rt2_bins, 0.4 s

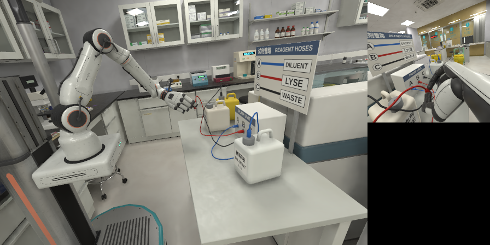R 648 217 191, 78 -8 -63, 12 -96 26, 1, tips 25 50 155, 27 81 157, 9 64 89, -14 61 79, -32 60 72. Base. Camera 446 -725 495, 11 92 -38, 98 -17 -11

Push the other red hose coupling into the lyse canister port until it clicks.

0 136 166 135 158 97 90 255 128 128 128 128 128 128 128 128 128 128 128 128 128 128 128 128 128 128
